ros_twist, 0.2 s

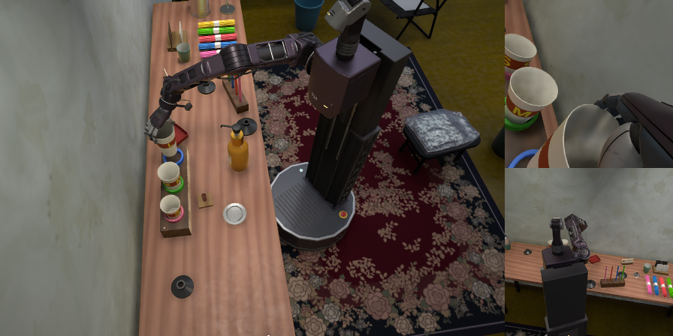R 623 -301 1061, 0 0 -100, 99 14 0, 81, tips -2 -13 100, 22 92 101, 2 91 103, -13 88 100, -24 98 78. Base. Camera 842 574 2160, -31 -43 -85, -81 59 -1

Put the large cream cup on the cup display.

twist: {linear: {x: -0.022, y: 0.016, z: -0.083}, angular: {x: 0.02, y: -0.05, z: 0.00}}
gripper: {position: 0.077}
thumb: {thumb_x: 0.000, thumb_y: 0.000, thumb_z: 0.000}
index: {index_x: 0.000, index_y: 0.000, index_z: 0.000}
middle: {middle_x: 0.000, middle_y: 0.000, middle_z: 0.000}
ring: {ring_x: 0.000, ring_y: 0.000, ring_z: 0.000}
little: {little_x: 0.000, little_y: 0.000, little_z: 0.000}
cmd_vel: {linear: {x: 0.000, y: 0.000}, angular: {z: 0.00}}
